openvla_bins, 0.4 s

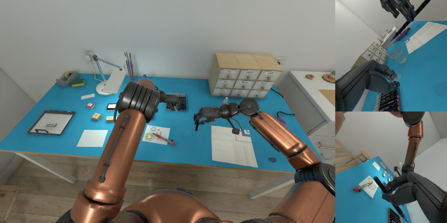R 142 50 671, -44 51 74, -88 -40 -24, 6, tips 13 29 105, 20 48 105, 6 47 105, -8 37 47. L 46 -15 808, 28 60 75, -93 36 6, 6, tips 13 -30 105, 20 -49 105, 5 -48 106, -8 -36 47. Camera 1459, 0 -65 -76

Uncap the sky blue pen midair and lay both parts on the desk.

117 131 195 120 144 87 0 128 128 128 128 128 128 128 128 128 128 128 128 105 154 165 123 84 121 0 128 128 128 128 128 128 128 128 128 128 128 128
